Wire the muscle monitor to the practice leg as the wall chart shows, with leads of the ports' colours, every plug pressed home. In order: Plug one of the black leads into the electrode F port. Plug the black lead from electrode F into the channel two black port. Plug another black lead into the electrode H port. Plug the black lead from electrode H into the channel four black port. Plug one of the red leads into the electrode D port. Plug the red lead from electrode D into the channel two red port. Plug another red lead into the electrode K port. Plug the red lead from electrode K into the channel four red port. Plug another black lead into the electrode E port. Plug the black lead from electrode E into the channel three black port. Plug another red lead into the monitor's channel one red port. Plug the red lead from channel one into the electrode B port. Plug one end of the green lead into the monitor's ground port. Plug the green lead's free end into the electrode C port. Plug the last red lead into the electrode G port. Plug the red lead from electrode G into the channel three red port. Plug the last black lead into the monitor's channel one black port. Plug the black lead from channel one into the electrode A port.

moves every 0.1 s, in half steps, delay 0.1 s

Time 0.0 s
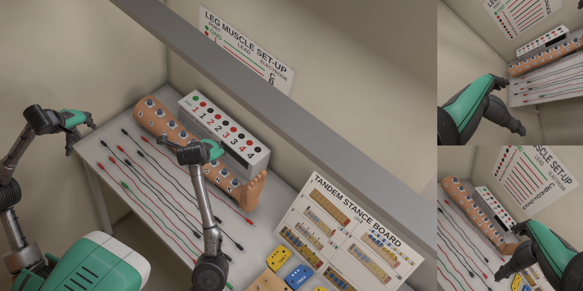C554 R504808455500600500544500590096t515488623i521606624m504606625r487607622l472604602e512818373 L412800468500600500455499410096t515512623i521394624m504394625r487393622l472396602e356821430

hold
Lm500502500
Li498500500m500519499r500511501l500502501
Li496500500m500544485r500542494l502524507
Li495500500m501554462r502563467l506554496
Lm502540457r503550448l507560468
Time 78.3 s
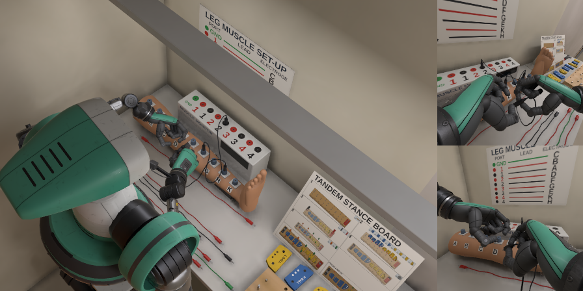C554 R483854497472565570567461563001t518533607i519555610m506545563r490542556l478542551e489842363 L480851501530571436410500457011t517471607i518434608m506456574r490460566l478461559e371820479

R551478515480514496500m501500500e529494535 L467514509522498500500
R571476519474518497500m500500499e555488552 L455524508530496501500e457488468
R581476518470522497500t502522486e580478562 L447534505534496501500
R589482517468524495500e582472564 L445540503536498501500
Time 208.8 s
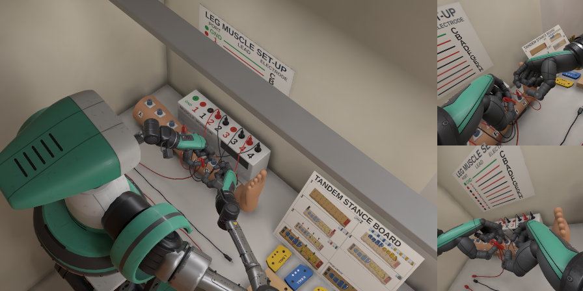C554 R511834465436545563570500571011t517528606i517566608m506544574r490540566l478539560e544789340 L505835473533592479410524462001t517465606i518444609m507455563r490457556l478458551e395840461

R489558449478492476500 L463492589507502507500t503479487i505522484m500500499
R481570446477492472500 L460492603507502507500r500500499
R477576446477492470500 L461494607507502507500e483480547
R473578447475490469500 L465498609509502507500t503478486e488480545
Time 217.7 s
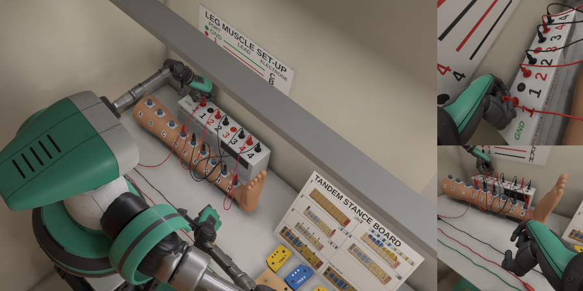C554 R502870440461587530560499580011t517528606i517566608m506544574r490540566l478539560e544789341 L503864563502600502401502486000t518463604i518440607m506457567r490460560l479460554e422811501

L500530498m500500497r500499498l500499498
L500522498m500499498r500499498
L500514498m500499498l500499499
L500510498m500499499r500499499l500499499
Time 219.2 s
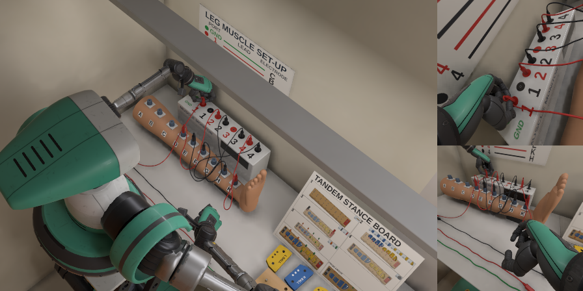C554 R502870440460587530560500580011t517528606i517566608m506544574r490540566l478539560e544789341 L503864563501600501401501486000t516463604i518440607m506456568r490459560l479459554e422811501

Lt500508502i499495501m500500502r500500502l500500503
Lt501503499i500499500m500500502r500500502l500500503
Ll500501504
Lt500500499i500501500m500500501r500500501l501501503
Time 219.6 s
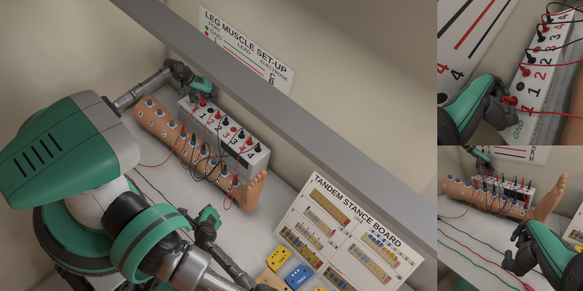C554 R502870440460587530560500580011t517528606i517566608m506544574r490540566l478539560e544789341 L503865563501600501401501486014t517473607i517433608m506456573r490460565l478460559e422811501

Lt500499500
hold
Lt500499500
Ll500501500
L504498502498498502500l500501499
L506496503498492502500
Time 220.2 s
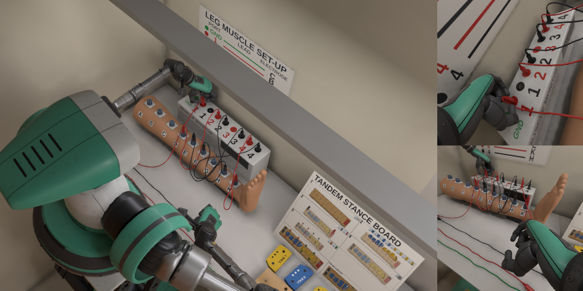C554 R502870440460587530560500580011t517528606i517566608m506544574r490540566l478539560e544789341 L503865563501600501401501486012t518472607i517434608m506456574r490460566l479462562e422811501

L506494503498486502500t500495500i501505500l500499498
L506492505498484502500
L504492504498486502500i501505500
Li501505500
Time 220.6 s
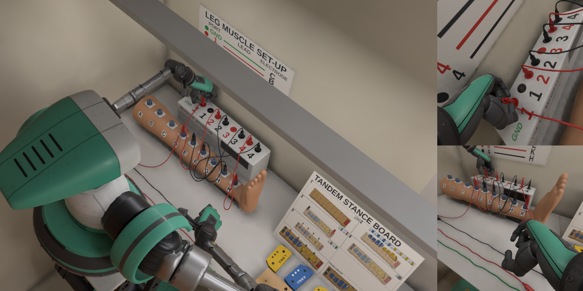C554 R502870440460587530560500580011t517528606i517566608m506544574r490540566l478539560e544789341 L504864563500600500403501477006t518468607i518438608m506456574r490460566l479461560e422812501

Lt500498500i500505500
Lt500497500i500505500
Lt500496499i500500499
Lt500495499i500499499
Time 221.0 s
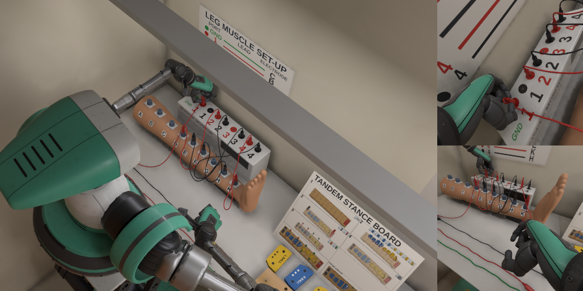C554 R502870440460587530560500580011t517528606i517566608m506544574r490540566l478539560e544789341 L504864563500600500403500475003t517467608i518443609m506456574r490460566l479461560e421813501

Lt500499498i500503499
Lt501492495i502510496m500500498r500500498l500500498
Lt502484490i503517490m500500497r500500497
Lt503478487i504520486m500500497r500500497l501500497
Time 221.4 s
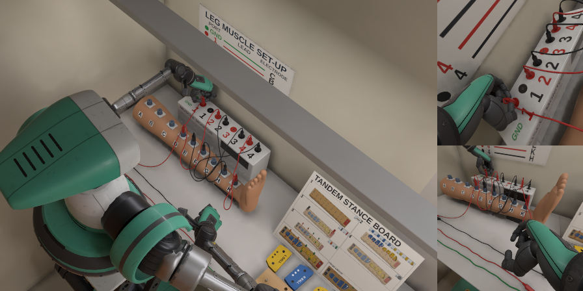C554 R502870440460587530560500580011t517528606i517566608m506544574r490540566l478539560e544789341 L504864563500600500403500475002t517466607i519443608m506456573r490460565l479461559e421813501

L502498502t503479487m500500497r500500497
Li503520486m500500497r500500497l501499497
Li504521485m500500497r500500497
L502502502t504478485i505523483m500500497r500499497l500500498
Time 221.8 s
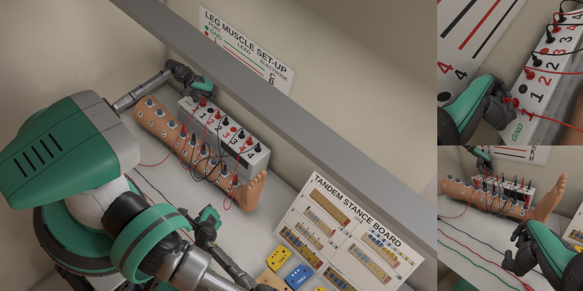C554 R502870440460587530560500580011t517528606i517566608m506544574r490540566l478539560e544789341 L504863563501600500403501475000t517465606i519443608m506456569r490460561l479460555e421813501

L502510502t504477485m500500497r500499497l500500498
L502516502m500500497l500499498
L502522502498500504500m500500497r500499498l500499498
L502530502
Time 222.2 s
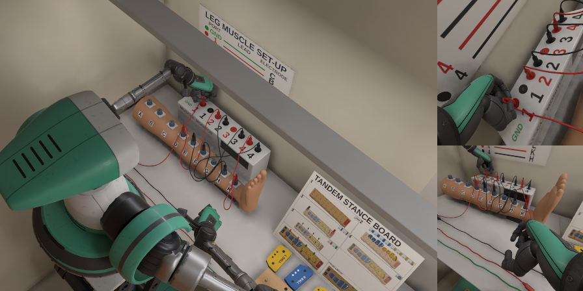C554 R502870440461587530560499580011t517528606i517566608m506544574r490540566l478539560e544789341 L504864563501600501403502475000t517465606i518443609m506456565r490459558l479460553e422813501

L500536502
L500536500m500499499r500499499l500499499
L500534500
L500524500
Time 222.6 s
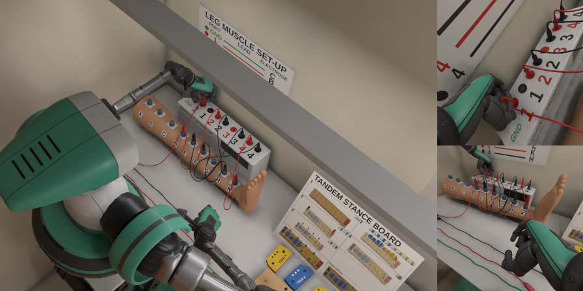C554 R502870440461587530560499580011t517528606i517566608m506544574r490540566l478539560e544789341 L504865563501600501403502475001t516465605i518443608m506455563r490458556l478459551e422812500

L500510500
L502502500
hold
hold
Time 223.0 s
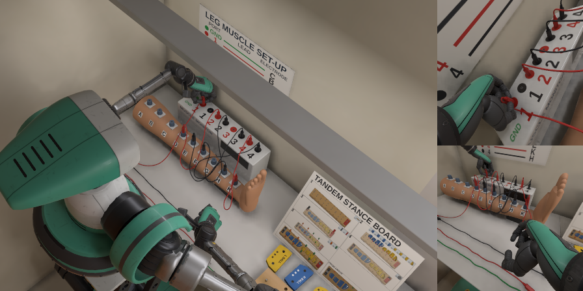C554 R502870440460587530560500580011t517528606i517566608m506544574r490540566l478539560e544789341 L504865563501600501403501474001t516465606i518443609m506455563r490458556l478458551e422813500

hold
L502502502
L504500502r499499500
Lt503483490i504517488m500501502r500500501l500501501
Lt502495497i501503496m500501506r500502506l501502505
Lt501506500i499492499m500501510
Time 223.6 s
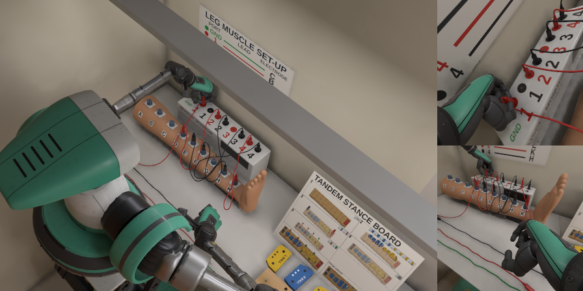C554 R502870440461587530560499580011t517528606i517566608m506544574r490540566l478539560e544789341 L504865563501600500403501474001t516465606i518443609m506455563r490457556l478458551e422813500

Lt501507501i499491499r500501508l500501507
Lt501508502i499490501m500500505l500501505
Li499496500r500500502l500501504
Lm500500502r500500501l500500503
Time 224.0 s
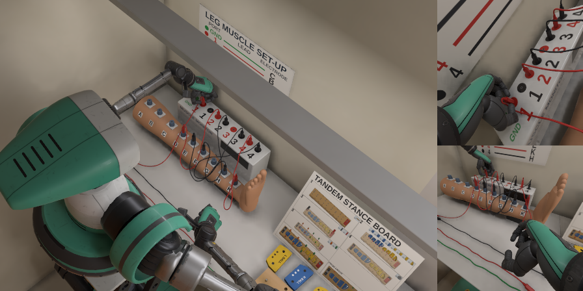C554 R502870440461587530560500580011t517528606i517566608m506544574r490540566l478539560e544789341 L504866563500600500403500475010t518471606i518436607m506456573r490460565l479461559e422813500

Lt500501500
Li499496501
Lt499500500m499500501l501500500
hold
Ll501500499
Li499496501l500500499
L504494502498502502500t500499500l500500498
L504490502i500499501
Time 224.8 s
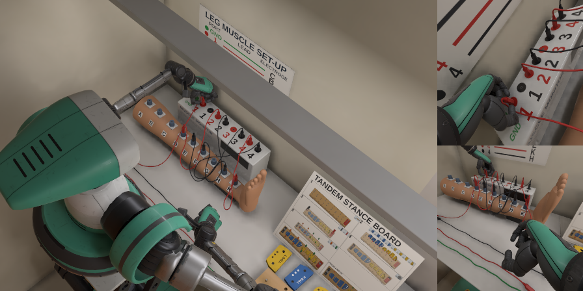C554 R502870440461587530560500580011t517528606i517566608m506544574r490540566l478539560e544789341 L504866563500600500403500475012t517473607i517435608m506457575r490460566l479461561e422813500

L506488505500504500500t500495500i500505500m500500499
L506484505500504500500t500495500i501506499
L506484505500504500500i501506499
Li501506500
